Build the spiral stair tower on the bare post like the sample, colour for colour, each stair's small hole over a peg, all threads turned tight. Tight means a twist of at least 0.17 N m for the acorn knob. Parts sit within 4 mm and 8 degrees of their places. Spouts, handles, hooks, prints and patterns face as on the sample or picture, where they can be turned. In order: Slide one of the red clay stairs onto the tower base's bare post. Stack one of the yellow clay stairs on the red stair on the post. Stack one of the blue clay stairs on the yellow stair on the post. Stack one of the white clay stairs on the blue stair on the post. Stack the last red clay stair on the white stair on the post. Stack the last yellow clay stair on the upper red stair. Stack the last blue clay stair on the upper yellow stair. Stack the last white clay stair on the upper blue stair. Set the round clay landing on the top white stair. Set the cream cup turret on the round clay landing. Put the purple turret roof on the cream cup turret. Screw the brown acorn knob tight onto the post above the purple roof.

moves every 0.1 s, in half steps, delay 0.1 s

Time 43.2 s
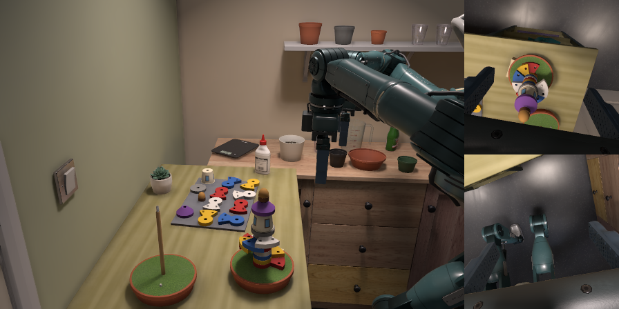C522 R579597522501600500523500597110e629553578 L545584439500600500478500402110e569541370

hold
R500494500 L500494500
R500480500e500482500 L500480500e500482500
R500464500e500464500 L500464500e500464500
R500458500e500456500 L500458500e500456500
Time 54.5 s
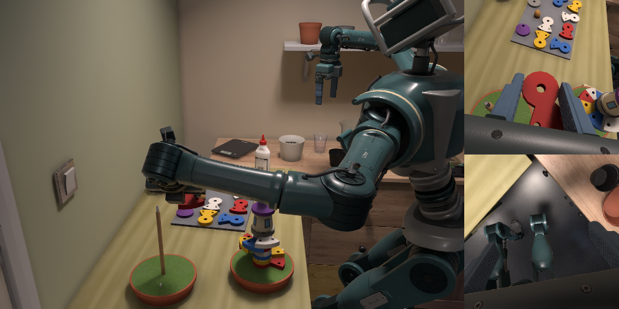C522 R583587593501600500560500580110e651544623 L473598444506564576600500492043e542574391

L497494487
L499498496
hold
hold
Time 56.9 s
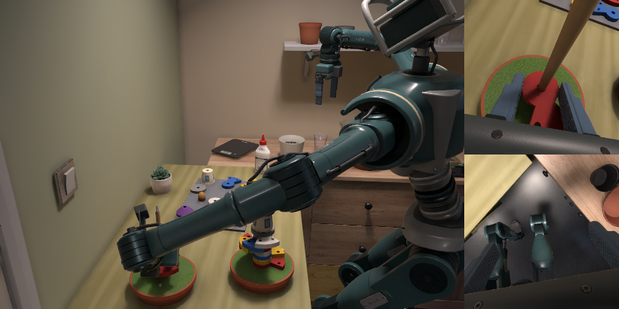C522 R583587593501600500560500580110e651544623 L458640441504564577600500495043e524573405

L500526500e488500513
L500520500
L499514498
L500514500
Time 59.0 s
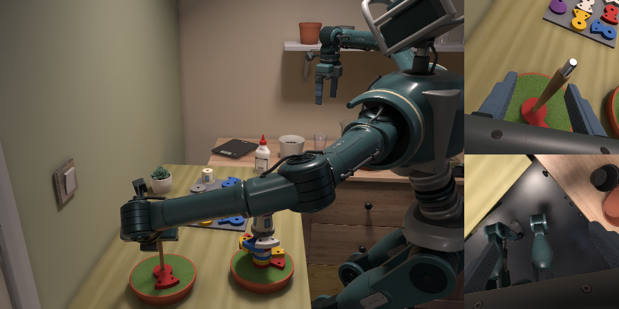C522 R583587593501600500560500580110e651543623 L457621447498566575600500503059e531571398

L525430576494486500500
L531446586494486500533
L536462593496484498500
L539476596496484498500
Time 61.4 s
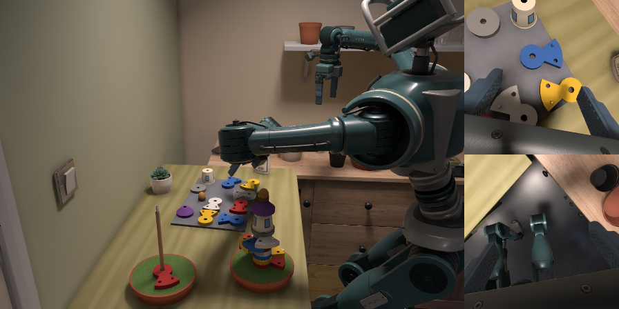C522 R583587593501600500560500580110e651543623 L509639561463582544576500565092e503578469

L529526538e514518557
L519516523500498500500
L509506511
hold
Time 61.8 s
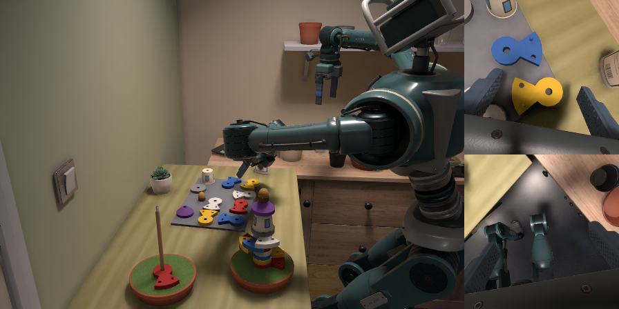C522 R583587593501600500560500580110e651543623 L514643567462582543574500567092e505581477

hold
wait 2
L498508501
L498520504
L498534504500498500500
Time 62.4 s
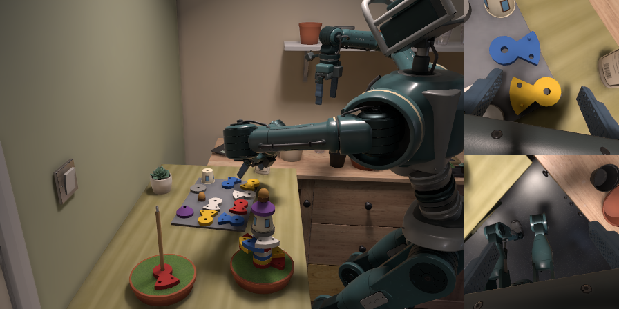C522 R583587593501600500560500580110e651543624 L514644567462582543574500567092e505581478

L497540503
L498538501
L500532500
L503524500
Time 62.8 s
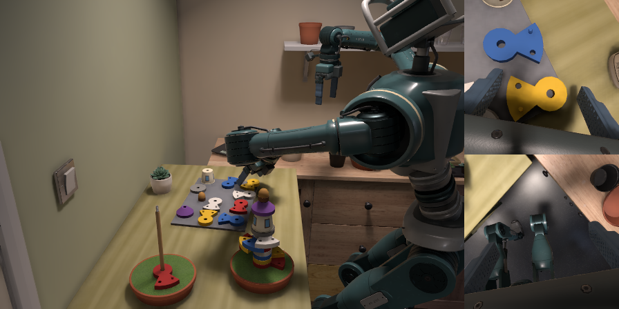C522 R583587593501600500560500580110e651543624 L513651568461582542574500567092e506586479

L500516500
hold
L500502500
L500502500500500500475
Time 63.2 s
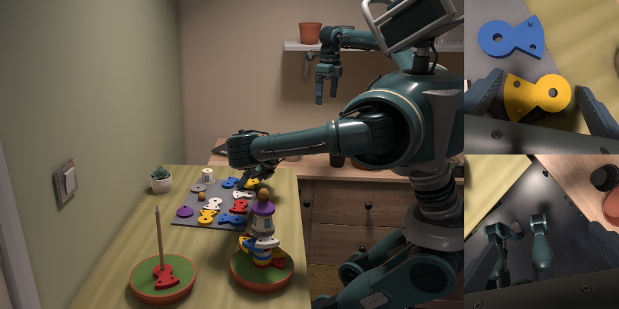C522 R583587593501600500560500580110e651543623 L514655568461582543574500567092e507588479

hold
hold
hold
hold
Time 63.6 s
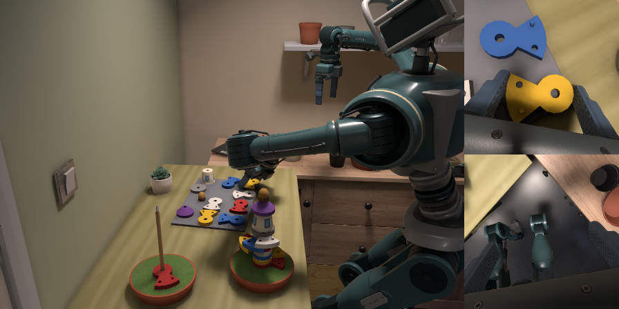C522 R583587593501600500560500580110e651543623 L513655568461582542574500568077e507588479

hold
L500488500500500500490
L496472495e493478495
L485446482500496500500e485462476
L476428462499490498500e482458460
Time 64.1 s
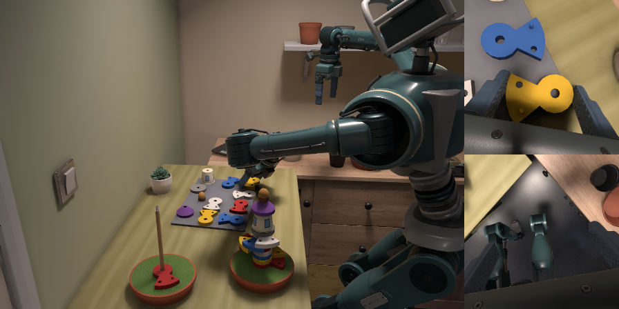C522 R583587593501600500560500580110e651543624 L513652568461582542574500567077e506586479

L465422443500480500500e482454447
L458430425500470500500
L455438415500466500500
L452446409500464500500
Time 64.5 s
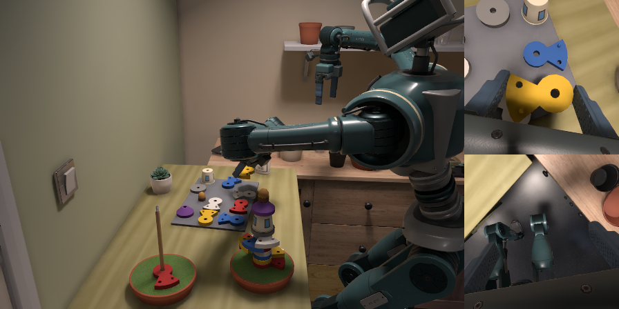C522 R583587593501600500560500580110e651543623 L507637556456582537564500577077e502577468

L453454404498462501500
L452458399498462501500e502476428
L452460399499462498500e506476427
L452462397499460498500e509478424
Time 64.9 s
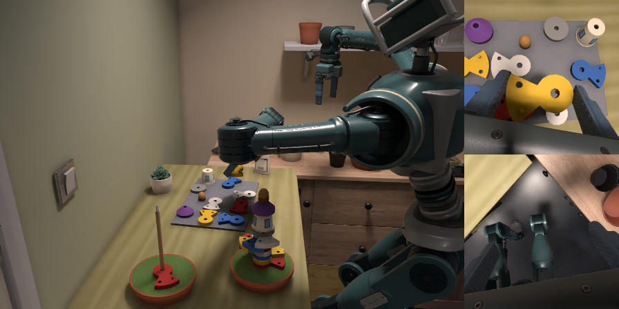C522 R583587593501600500560500580110e651543624 L497627536447582524542500591077e502572453

L455466397498460501500e515484425
L456466395498462501500e519488424
L458468397500462500500e524490423
L456468395500460500500e527488430
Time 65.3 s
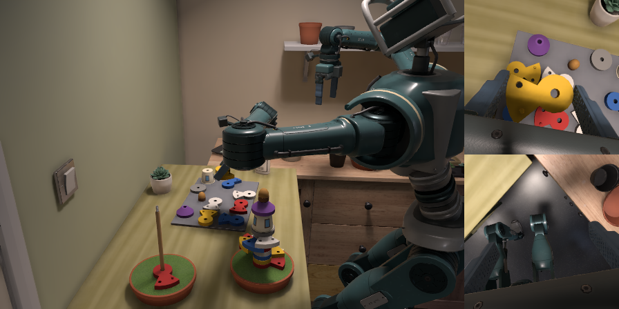C522 R583587593501600500560500580110e651543624 L488619514443582508514500599077e505569436

L459468396498460501500
L461466394498462501500
L461468394500462500500
L464468395499462498500
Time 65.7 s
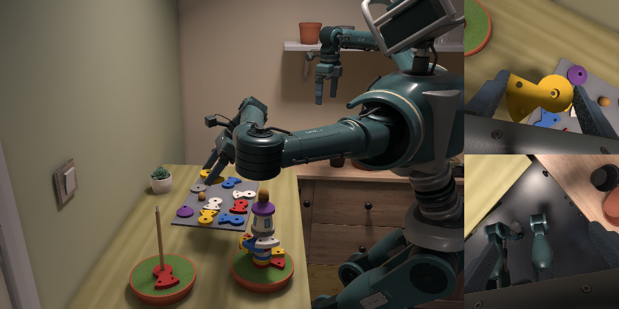C522 R583587593501600500560500580110e651544623 L480612491443582492486500599077e512567421

L464468395497462500500
L462468396498462501500
L462470396500462500500
L463470397500462500500
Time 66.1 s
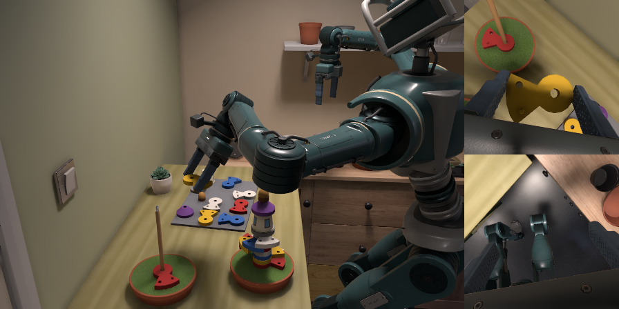C522 R583587593501600500560500580110e651544623 L471604466449582474456500590077e521568408

L466472406498464501500
L470478421498470501500
L478486446498480501500
L486492465498488501500
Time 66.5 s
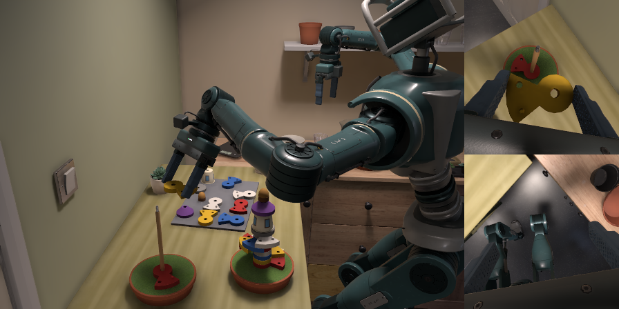C522 R583587593501600500560500580110e651544623 L465600448456582464437500578077e525568404

L493496485500494500500
L497498497500498500500
hold
hold
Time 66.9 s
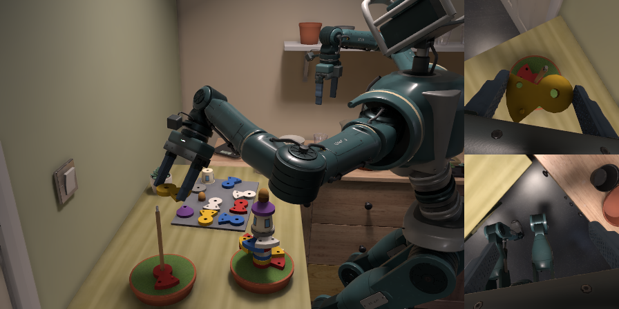C522 R583587593501600500560500580110e651544623 L463599444458582461432500574077e525568403

L494502490
L487504475
L481508461500498500500
L479512460
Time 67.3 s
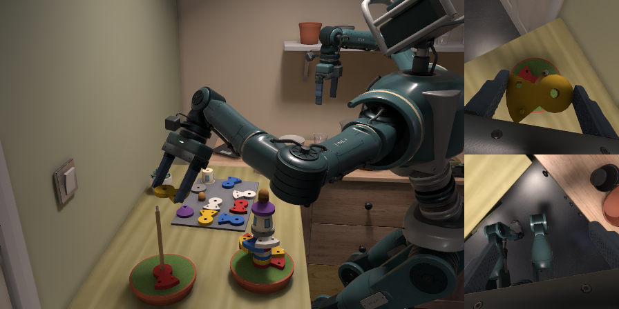C522 R583587593501600500560500580110e651544623 L462599441458582461433501574077e526568402

L487518475
L495524491
L499526498
L500532500
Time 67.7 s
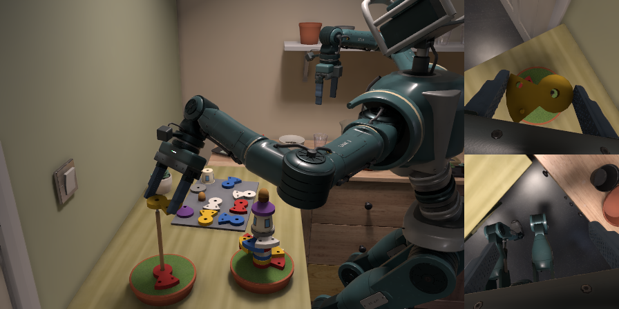C522 R583587593501600500560500580110e651544623 L459603436458582460432501573077e529569400

L500542500
L501554502
L501574502
L501588502
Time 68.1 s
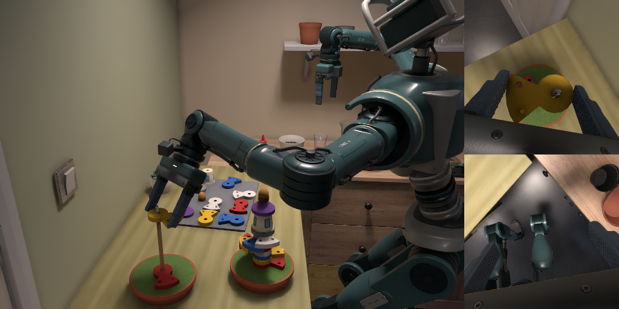C522 R583587593501600500560500580110e651544623 L459611435458581460432501573077e529570400

L501596502502500499500
L501592502
L501578502
L501562502
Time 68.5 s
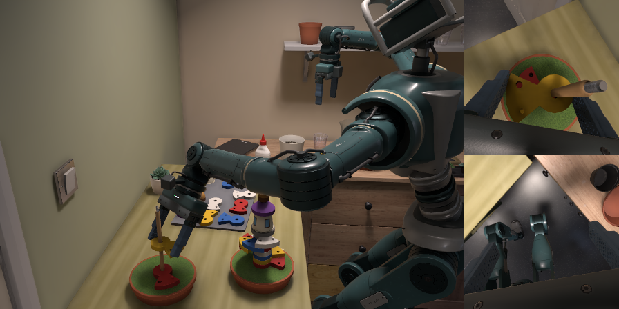C522 R583587593501600500560500580110e651544623 L459633435458581460432501573077e527571401

L501544502
L501530502
L501520502
L501516502
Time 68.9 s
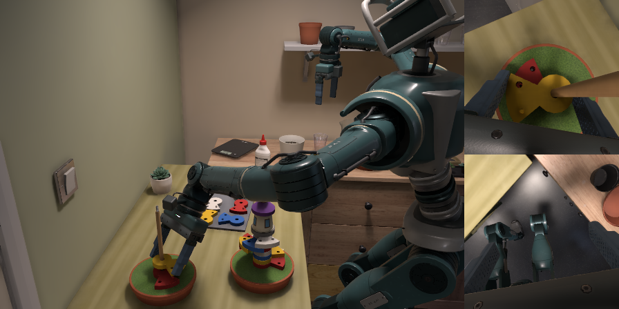C522 R583587593501600500560500580110e651544623 L459641435458581460432501573077e526572402

L501512502
L501510502
hold
L501502502500500500515
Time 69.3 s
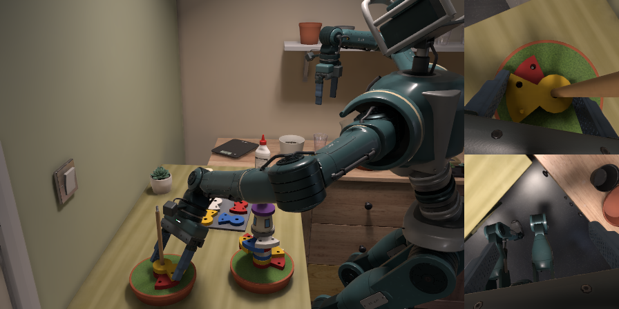C522 R583587593501600500560500580110e651544623 L459644435458581460432500573077e526573403

hold
hold
hold
hold
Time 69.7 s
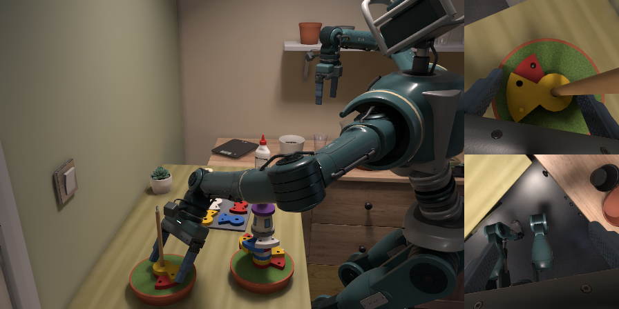C522 R583587593501600500560500580110e651544623 L459644436458581460432501573092e525573403

hold
L500486503500502500500
L501468507500506500500
L508444525498516501500
L513430544498526501500
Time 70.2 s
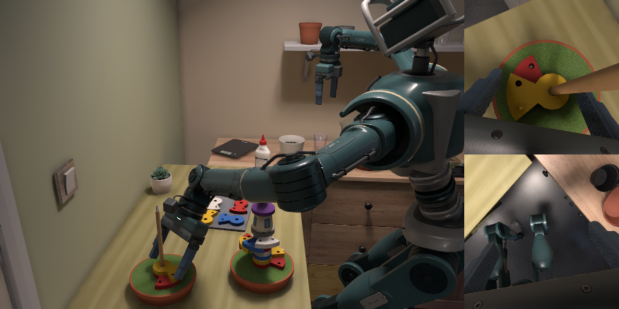C522 R583587593501600500560500580110e651544623 L459641436457581461433500575092e526572402

L518432571500534503500
L525446589498538504500
L528462602498538504500
L530476608498538504500
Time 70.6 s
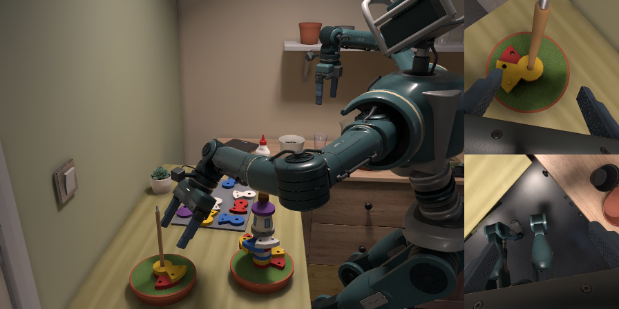C522 R583587593501600500560500580110e651544623 L464627453446580473455500589092e526571403

L532486612500538503500
L533494614500538503500
L533500614500538503500e457502552
L534504612500538503500e460504558
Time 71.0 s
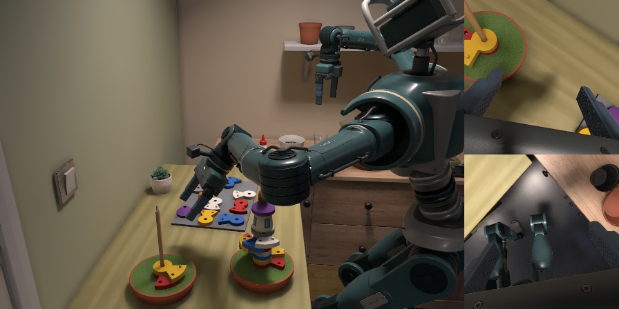C522 R583587593501600500560500580110e651544623 L469624474440579487478500598092e520573409

L534506612500536503500e459506560
L534512612500536503500
L533514614501534504500
L534518612503534503500
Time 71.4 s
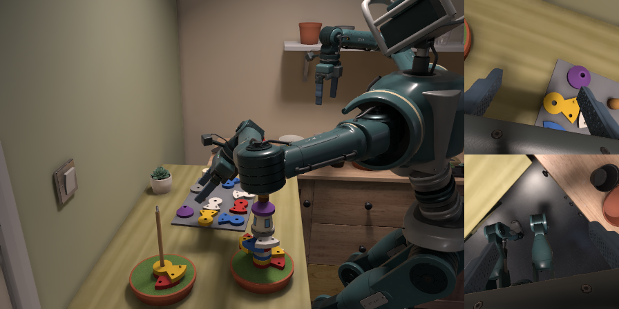C522 R583587593501600500560500580110e651544623 L476625498436577503506501600092e511574423

L536520611501534502500
L535520609501534502500e478514579
L533524611503532503500e482514581
L532524609503530503500e487516584
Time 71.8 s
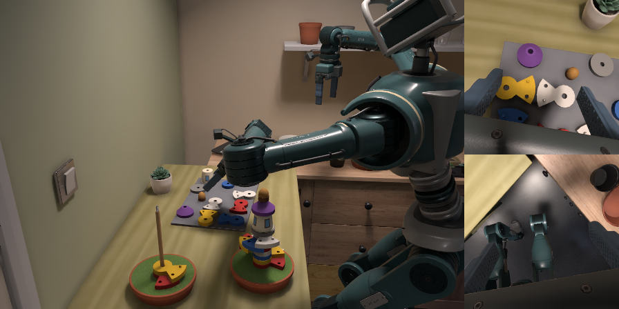C522 R583587593501600500560500580110e651544623 L483630522438576519530500595092e505578439

L536528608501528502500e491520583
L535530607501524502500e497520586
L534532605501514502500e503524594
L529532603501506502500e512526605
